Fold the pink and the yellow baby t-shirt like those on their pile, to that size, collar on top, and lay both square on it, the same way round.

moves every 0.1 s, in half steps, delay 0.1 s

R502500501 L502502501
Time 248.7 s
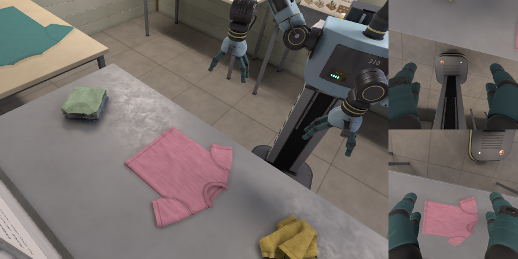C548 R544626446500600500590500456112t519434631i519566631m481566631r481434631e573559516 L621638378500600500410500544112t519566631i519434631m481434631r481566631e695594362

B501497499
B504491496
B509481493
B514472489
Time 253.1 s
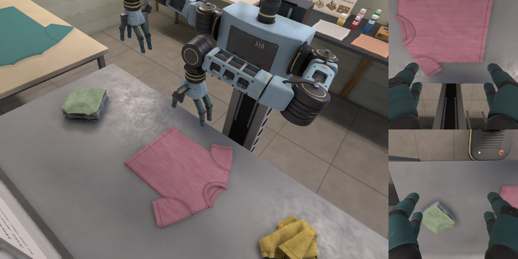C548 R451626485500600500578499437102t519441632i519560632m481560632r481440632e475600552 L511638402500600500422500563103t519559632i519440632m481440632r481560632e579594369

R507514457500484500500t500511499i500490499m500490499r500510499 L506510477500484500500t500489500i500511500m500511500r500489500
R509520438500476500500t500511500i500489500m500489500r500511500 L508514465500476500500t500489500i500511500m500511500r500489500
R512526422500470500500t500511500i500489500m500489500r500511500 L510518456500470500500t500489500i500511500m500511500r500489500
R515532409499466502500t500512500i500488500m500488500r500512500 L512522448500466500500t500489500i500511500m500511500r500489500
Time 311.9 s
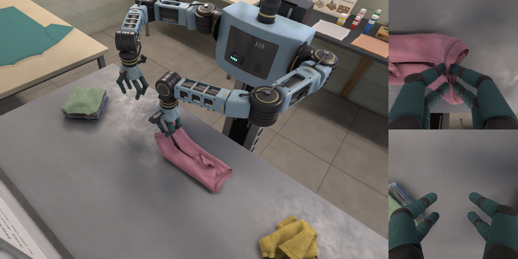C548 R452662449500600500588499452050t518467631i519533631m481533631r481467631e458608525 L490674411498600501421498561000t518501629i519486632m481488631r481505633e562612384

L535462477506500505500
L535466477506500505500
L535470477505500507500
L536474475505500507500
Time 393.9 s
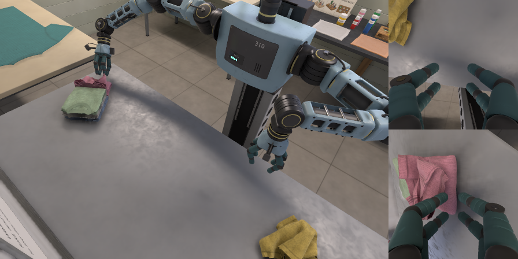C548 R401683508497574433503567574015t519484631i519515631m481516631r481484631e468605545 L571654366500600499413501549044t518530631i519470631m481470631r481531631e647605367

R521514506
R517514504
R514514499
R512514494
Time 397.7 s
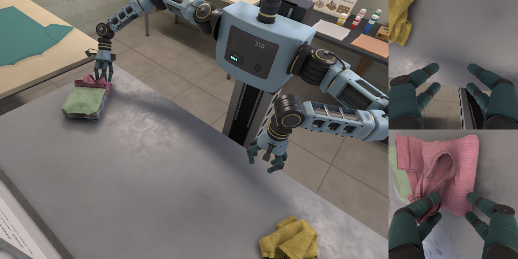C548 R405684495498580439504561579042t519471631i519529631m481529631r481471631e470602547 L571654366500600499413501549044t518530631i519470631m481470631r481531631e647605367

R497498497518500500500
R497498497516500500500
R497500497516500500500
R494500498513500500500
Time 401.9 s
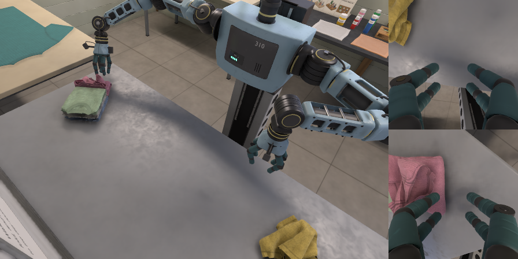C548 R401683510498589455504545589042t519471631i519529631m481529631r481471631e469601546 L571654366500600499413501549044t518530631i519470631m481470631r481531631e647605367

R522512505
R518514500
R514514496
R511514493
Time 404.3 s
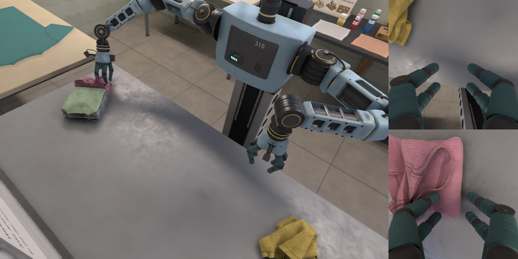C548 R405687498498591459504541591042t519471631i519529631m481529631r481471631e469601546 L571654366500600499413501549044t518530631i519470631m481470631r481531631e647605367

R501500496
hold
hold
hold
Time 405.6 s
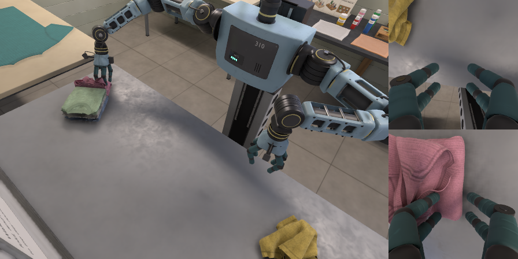C548 R404688497499596471504530595042t519471631i519529631m481529631r481471631e467603544 L571654366500600499413501549044t518530631i519470631m481470631r481531631e647605367

R497506497511500499500
R494506498510500500500
R494504498510500500500
R493504499
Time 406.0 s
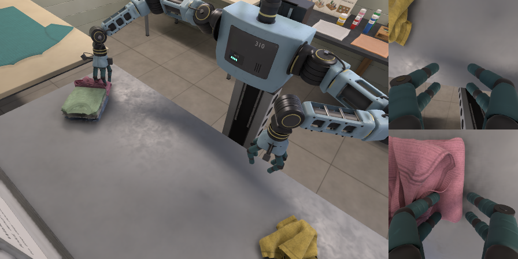C548 R404689496499597476504524597042t519471631i519529631m481529631r481471631e466605542 L571654366500600499413501549044t518530631i519470631m481470631r481531631e647605367

R493504499507500501500
R493504499506500499500
R494502501
hold
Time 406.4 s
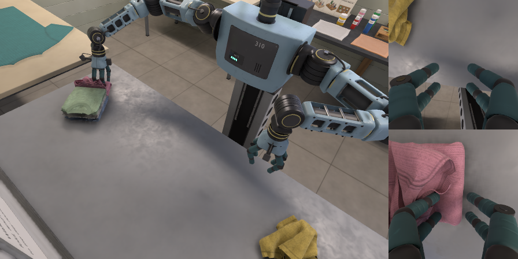C548 R402689496499598480504520598042t519471631i519529631m481529631r481471631e465606541 L571654366500600499413500549044t518530631i519470631m481470631r481531631e647605367

hold
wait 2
R500504500
hold
R501508498
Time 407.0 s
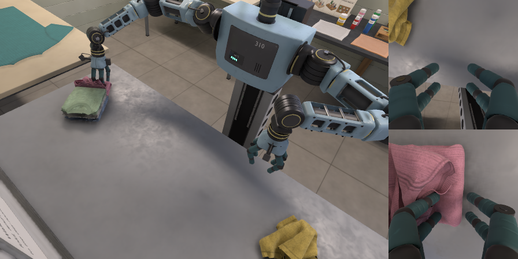C548 R402689496499598480504520598042t519471631i519529631m481529631r481471631e465607540 L571654366500600499413500549044t518530631i519470631m481470631r481531631e647605367

hold
R503508500
R502508501
R500508500
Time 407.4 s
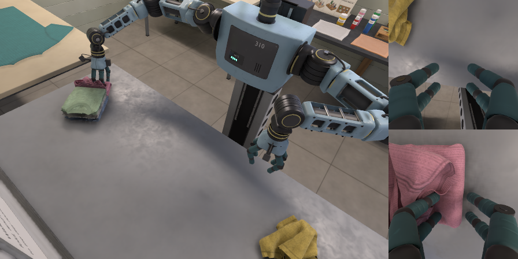C548 R402690496499598480504520598042t519471631i519529631m481529631r481471631e465607540 L571654366500600499413500549044t518530631i519470631m481470631r481531631e647605367

R500508500
R501508498r500499500
hold
hold
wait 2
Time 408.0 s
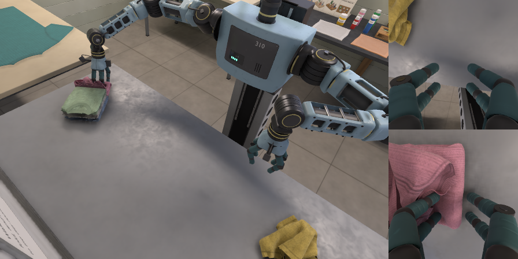C548 R402691496499598481504519598041t519471631i519529631m481529631r481471631e465608540 L571654366500600499413500549044t518530631i519470631m481470631r481531631e647605367

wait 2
Rt500499500i500501500m500501500
R500506500500500500500t500499500
Rt500499499
hold
Rr500499501
hold
Rt500502500i500497500m500497500r500503500
Rt500504501i500495500m500496500r500505500
R501506498497500500500m500495500r500506500
Rt500504501i500495500m500495500r500506500
R502506501494500501500t500505500i500495500m500495500r500506500
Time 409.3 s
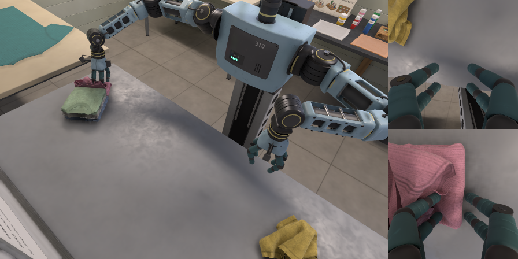C548 R402691496499598481504519598036t519473631i519525631m481526631r481474631e465608540 L571654366500600499413500549044t518530631i519470631m481470631r481531631e647605367

R500506503494500501500t500506500i500495500m500496500r500506500
R500506503493500499500t500506499i500495500m500496500r500506499
R502506504493500499500t500506499i500495500m500496500r500506499
R502506504492500501500t500505500i500495500m500496500r500506499
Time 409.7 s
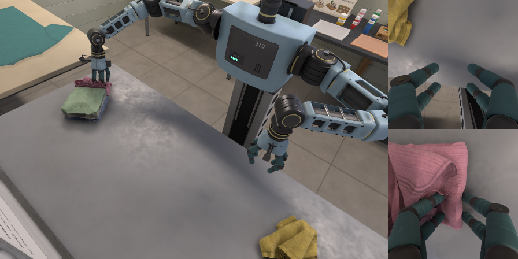C548 R402691495499597478504522597025t519479631i519520631m481521631r481478632e465607540 L571654366500600500413500549044t518530631i519470631m481470631r481531631e647605367

R502508504492500501500t500504500i500495500m500496500
R502508501492500501500t500504500i500495500m500496500r500505500
R502506501492500501500t500505500i500495500m500496500r500505500
R502506501493500499500t500505500i500495500m500496501r500505500
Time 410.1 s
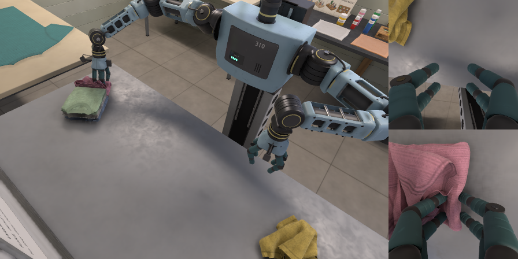C548 R402691496499596473504527596016t519483631i519515631m481516630r481481631e465607541 L571654366500600500413500549044t518530631i519470631m481470631r481531631e647605367

R502508501494500501500t500505500i500495500r500506500
Rt500506500i500495500m500496501r500507500
R502508501497500500500t500506500i500494500m500495500r500507499
Rt500507500i500494500m500494500r500503499
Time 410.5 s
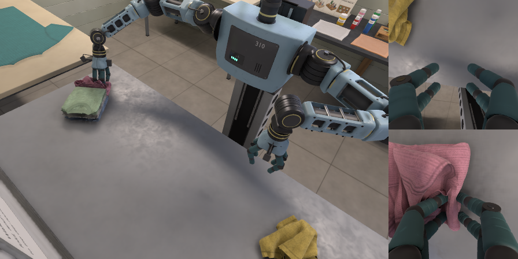C548 R402691496499595470504530595008t519487632i519511632m481513631r481483632e466606541 L571654366500600499413500549044t518530631i519470631m481470631r481531631e647605367

Rt500502499i500493499m500493500
R502508501i500496498m500493499
Ri500497498m500492499
R500506500m500492499
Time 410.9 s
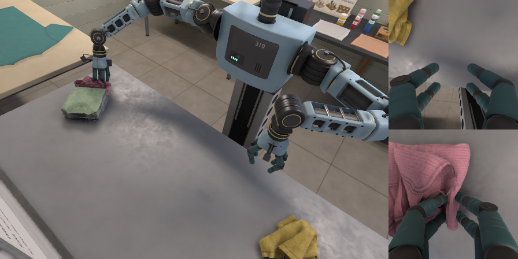C548 R402691496498595469504531595007t519487632i519509632m481509632r481483632e466606541 L571654366500600499413500549044t518530631i519470631m481470631r481531631e647605367

Rm500494499
Rt500516492i500478488m500478487r500524489
Rt500531481i500458468m500460466r500544470
Rt500540468i500451444m500452442r500553446
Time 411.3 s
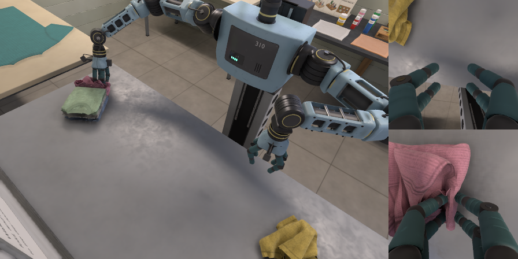C548 R402691496499595469504531595003t519489631i519508631m481505632r481484632e466606541 L571654366500600499413500549044t518530631i519470631m481470631r481531631e647605367

Rt500539468i500451444m500453442r500553446
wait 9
R502500501
R502496501503500500500
R502488501506500499500
R501478498508500499500
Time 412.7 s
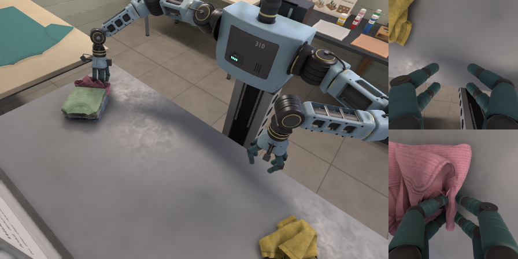C548 R402691495499595470504531595001t519490630i519507631m481504631r481485631e466606541 L571654366500600500413500549044t518530631i519470631m481470631r481531631e647605367

R501468498510500500500
R500460497513500500500
R501458496513500500500
R501456496514500499500
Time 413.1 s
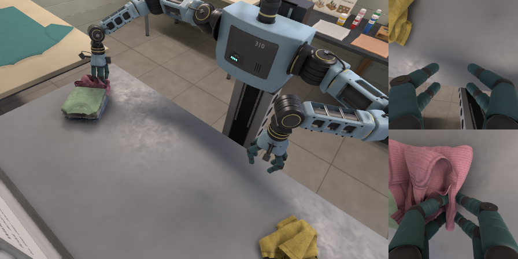C548 R402686495499597475504525597001t519490630i519507631m481504631r481485631e466605542 L571654366500600499413501549044t518530631i519470631m481470631r481531631e647605367

R501458496514500499500
R501458496514500499500
R501460496514500499500
R499460494514500499500
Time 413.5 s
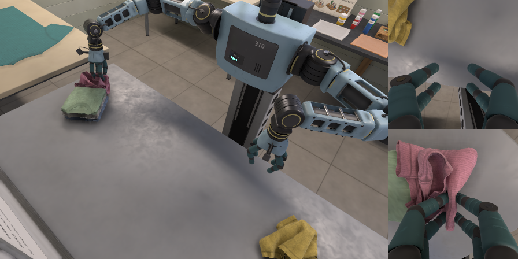C548 R402679495499598482504518598001t519490630i519507631m481504631r481485631e466604542 L571654366500600499413501549044t518530631i519470631m481470631r481531631e647605367

R501458493516500500500
R501458493516500500500
R502456491518500500500
R502456491518500500500
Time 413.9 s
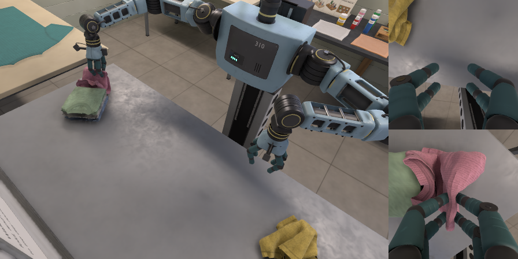C548 R402673494500599490504510599001t519490630i519507631m481504631r481485631e465605541 L571654366500600499413501549044t518530631i519470631m481470631r481531631e647605367

R502456491518500500500t500538469
R502458491518500500500
R502458491518500500500
R502458491520500498500
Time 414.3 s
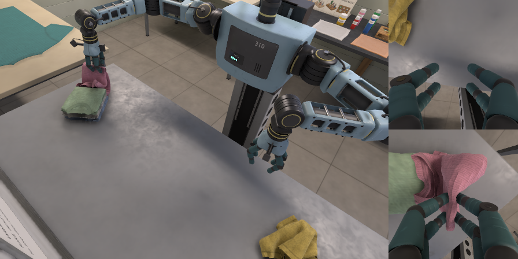C548 R402666492500600499504501600001t519490630i519507631m481504631r481485631e464606538 L571654366500600499413501549044t518530631i519470631m481470631r481531631e647605367

R503460493518500500500
R503460493517500498500
R503462493517500498500
R503462493517500498500
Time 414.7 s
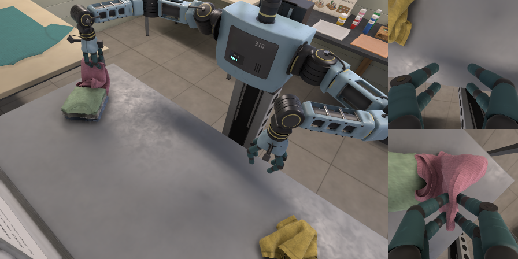C548 R402660491500600508504492600001t519490630i519507631m481504631r481486631e462607535 L571654366500600499413501549044t518530631i519470631m481470631r481531631e647605367

R503460493518500500500
R505460491518500500500
R505458491518500500500
R506458492518500500500
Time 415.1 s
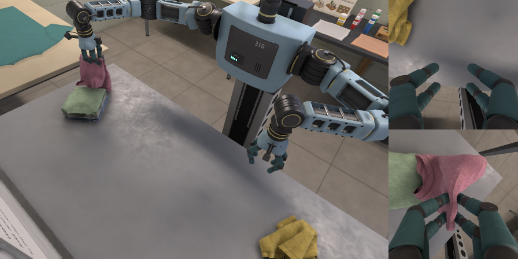C548 R402654490501598517504483598001t519490630i519507631m481504631r481486631e460609531 L571654366500600499413501549044t518530631i519470631m481470631r481531631e647605367

R506458492517500498500
R505460491516500500500
R505464491516500500500e487484471
R505466491516500500500e489470478
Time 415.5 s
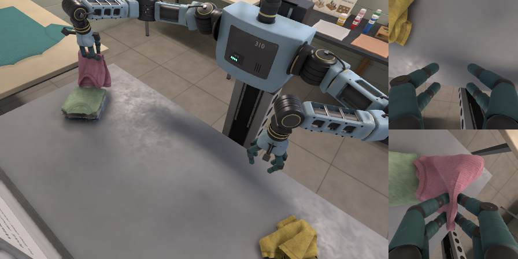C548 R403647489501597526504474597001t519490630i519507631m481504631r481486631e458609526 L571654366500600499413501549044t518530631i519470631m481470631r481531631e647605367

R505470494513500500500r500551447e493460484 Le501498498
R505474497511500499500e494462488 Le501500498
R503480500508500499500e498470490 Le501500498
R503486500e499478492
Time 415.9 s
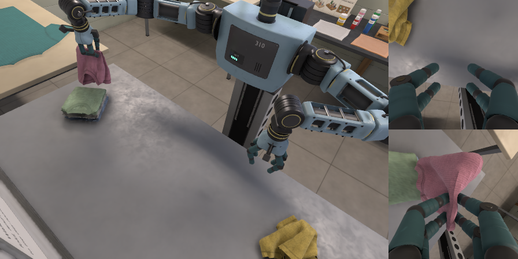C548 R403643488501595532504468595001t519490630i519507631m481504631r481486631e457605523 L571654366500600500413501549044t518530631i519470631m481470631r481531631e647605367

R502492501
hold
hold
hold
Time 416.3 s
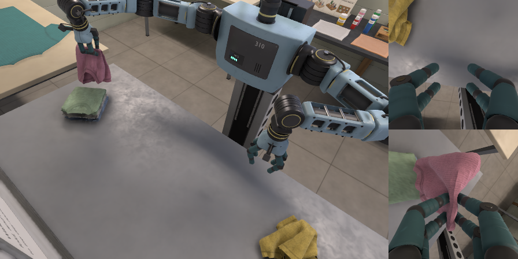C548 R403641488502594534504466594001t519490630i519507631m481504631r481486631e457602522 L571654366500600499413501549044t518530631i519470631m481470631r481531631e647605367

hold
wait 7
R501498498499500502500
R502496494494500501500
R502490488489500501500
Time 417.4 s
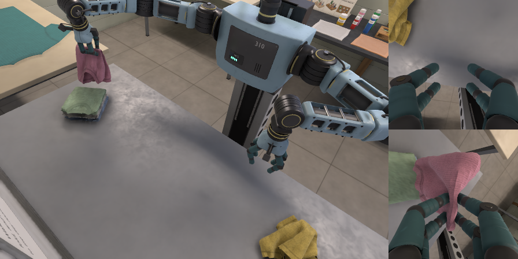C548 R403641488502594534504466594001t519490630i519507631m481504631r481486631e457602522 L571654366500600500413501549044t518530631i519470631m481470631r481531631e647605367

R503486484483500502500
R502482478476502501500
R501478473470502502500
R502476468465502502500
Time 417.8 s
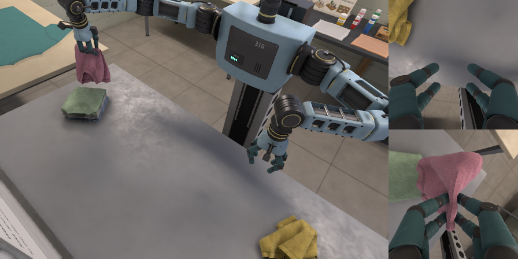C548 R404639485501596527504473596001t519490630i519507631m481504631r481486631e457601523 L571654366500600500413501549044t518530631i519470631m481470631r481531631e647605367

R502476466462500503500
R502476463461500504500
R500478462459500503500
R500484462461500504500
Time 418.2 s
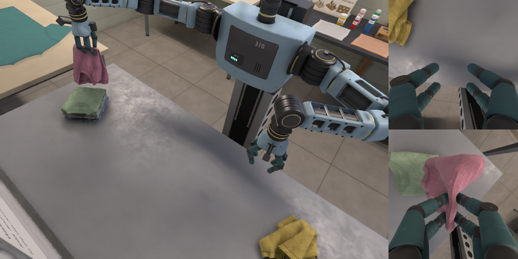C548 R404636480500600509505491600001t519490630i519507631m481504631r481486631e458601525 L571654366500600500413501549044t518530631i519470631m481470631r481531631e647605367

R501488464462500503500
R502494463462500503500
R502498463463500501500
R502500460462500503500m500454443
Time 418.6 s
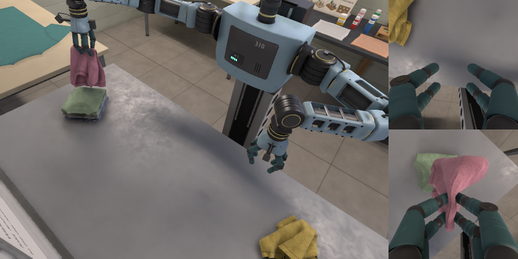C548 R403634474499599489505511599001t519490630i519507631m481504631r481485631e459601528 L571654366500600500413500549044t518530631i519470631m481470631r481531631e647605367

R500502456462500503500
R499502453459500503500
R499504450458500502500
R498506449456500503500
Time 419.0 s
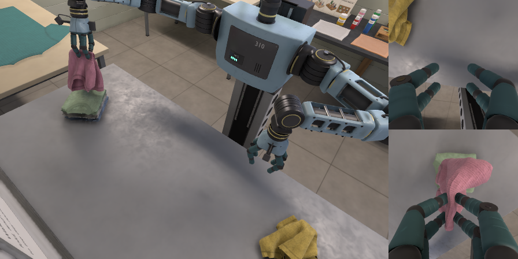C548 R403634466498595470504530595001t519490630i519507631m481504631r481485631e460602531 L571654366500600500413500549044t518530631i519470631m481470631r481531631e647605367

R498506449456500503500
R499506448456500503500r500552446
R499506448456500503500
R499506450459500503500
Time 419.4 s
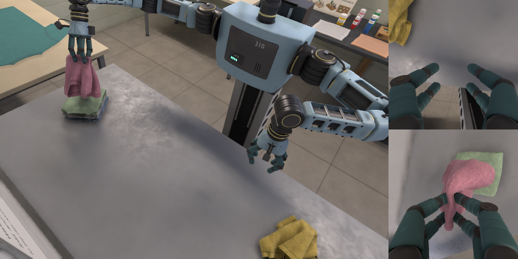C548 R403634458498587450504550586000t519490630i519507630m481503630r481485631e461603534 L571654366500600500413500549044t518530631i519470631m481470631r481531631e647605367

R499508453459500503500
R500508456462500503500
R499508460468500502500m500455444
R501506464472500503500
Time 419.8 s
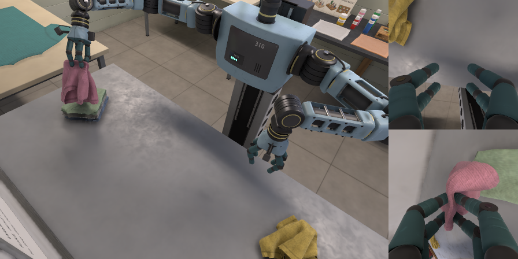C548 R403635450497574433503567574001t519490630i519507630m481503630r481485631e462604536 L571654366500600500413500549044t518530631i519470631m481470631r481531631e647605367

R500504469476500501500
R500504477482502500500
R500504484486500501500
hold
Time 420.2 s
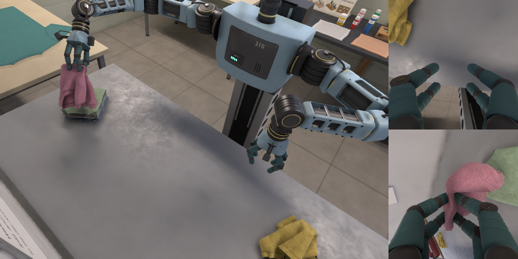C548 R402636444497565424503576565000t519490630i519506630m481503630r481485631e462604536 L571654366500600500413500549044t518530631i519470631m481470631r481531631e647605367

R503502497494500501500m500455445
hold
hold
hold
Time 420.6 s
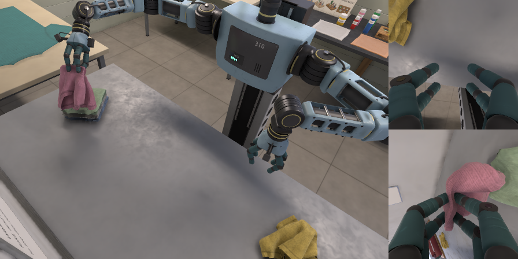C548 R402636443496562422503578562000t519490630i519506630m481503630r481485632e462605536 L571654366500600500413501549044t518530631i519470631m481470631r481531631e647605367

hold
hold
hold
hold
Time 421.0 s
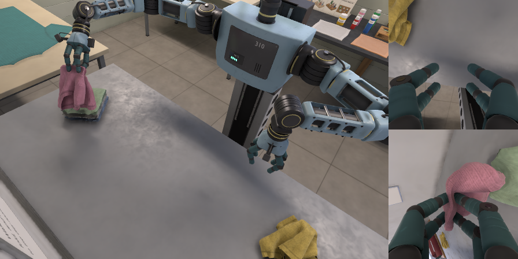C548 R402636443496562422503578562000t519490630i519506630m481503630r481485632e462605536 L571654366500600500413501549044t518530631i519470631m481470631r481531631e647605367

hold
hold
hold
hold
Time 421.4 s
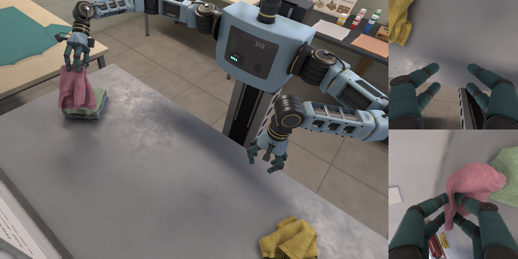C548 R402636443496562422503578562000t519490630i519506630m481503630r481485632e462605536 L571654366500600500413501549044t518530631i519470631m481470631r481531631e647605367

hold
hold
hold
hold
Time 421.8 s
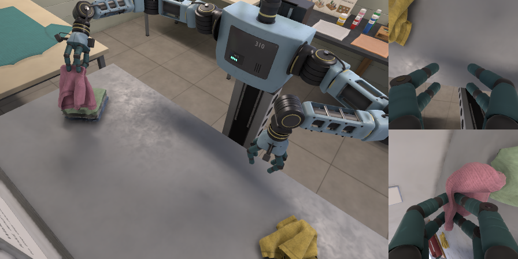C548 R402636443496562422503578562000t519490630i519506630m481503630r481485632e462605536 L571654366500600500413501549044t518530631i519470631m481470631r481531631e647605367

R501500496502500501500
R502502491503500500500
R501506480507500501500
R500508472510500500500
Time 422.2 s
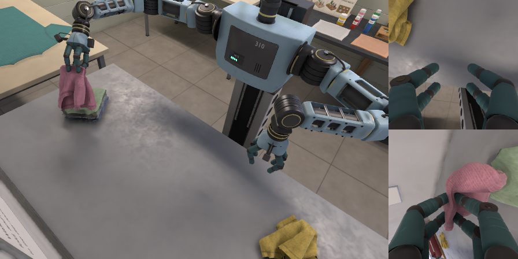C548 R402636442496563422503578563000t519490630i519506630m481503630r481485632e462605536 L571654366500600499413501549044t518530631i519470631m481470631r481531631e647605367

R499512463513500500500
R498514458516500500500
R499518453518500500500
R499518453520500498500
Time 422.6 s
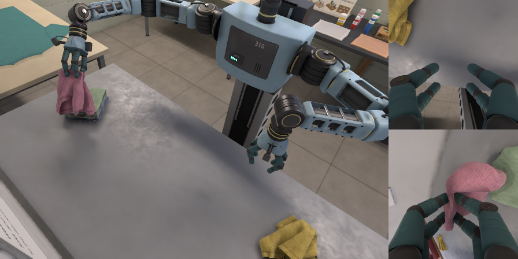C548 R402638437497568427503573568000t519490630i519506630m481503630r481485631e460605531 L571654366500600499413501549044t518530631i519470631m481470631r481531631e647605367

R501520454520500498500
R500520459518500500500
R501520467516500500500
R500522477514500501500
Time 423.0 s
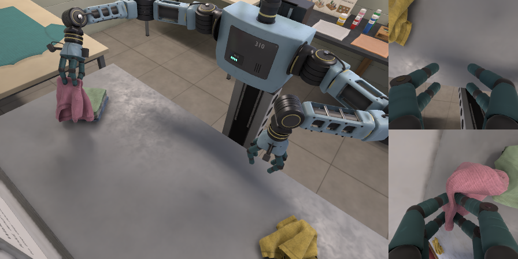C548 R402641430498575434503566575000t519490630i519507630m481503630r481485631e457606522 L571654366500600499413501549044t518530631i519470631m481470631r481531631e647605367

R502524488510502500500
R501526498510502500500
R502528507
R503528515506500499500
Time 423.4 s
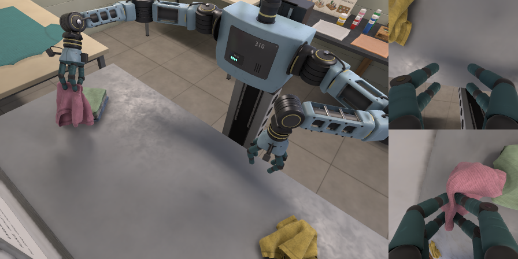C548 R402645428497579439504561579000t519490630i519507630m481503630r481485631e455606518 L571654366500600499413501549044t518530631i519470631m481470631r481531631e647605367

R502526520
R504522524503500500500
R503518525
R504512527
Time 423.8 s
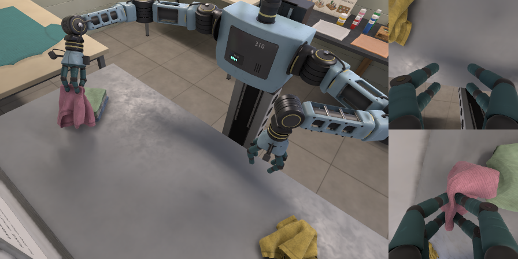C548 R402648431497580441504559580000t519490630i519507630m481503630r481485631e456607519 L571654366500600500413500549044t518530631i519470631m481470631r481531631e647605367

R503508528
R503506531
R504506534
R504504534
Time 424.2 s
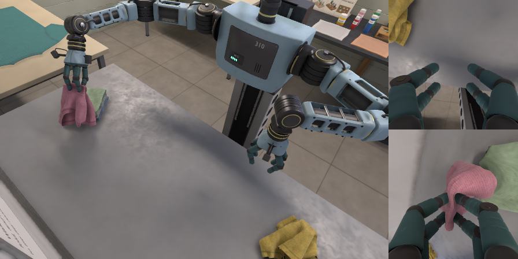C548 R402650435497581441504559581000t519490630i519507630m481503630r481485631e457607522 L571654366500600500413500549044t518530631i519470631m481470631r481531631e647605367

R504504534
R504504534
R504504534
R502506535
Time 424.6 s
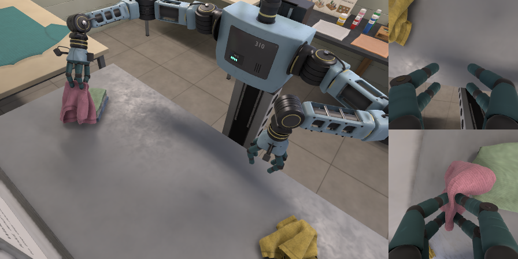C548 R402650440497581441504559581000t519490630i519507630m481503630r481485631e458607526 L571654366500600500413500549044t518530631i519470631m481470631r481531631e647605367

R504508534
R504510537
R505512535
R504516537
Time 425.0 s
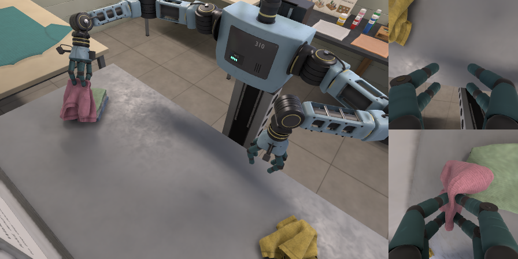C548 R403651445497581441504559581000t519490630i519507630m481503630r481485631e459606530 L571654366500600500413500549044t518530631i519470631m481470631r481531631e647605367

R504518537
R504520537
R502522535
R504522534
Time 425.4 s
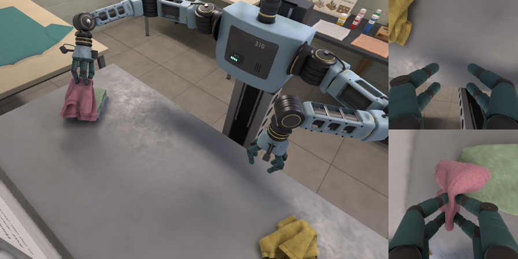C548 R403654450497581441504559581000t519490630i519507630m481503630r481485631e461606534 L571654366500600500413500549044t518530631i519470631m481470631r481531631e647605367

R503520531
R504518527
R504514521
R503510515
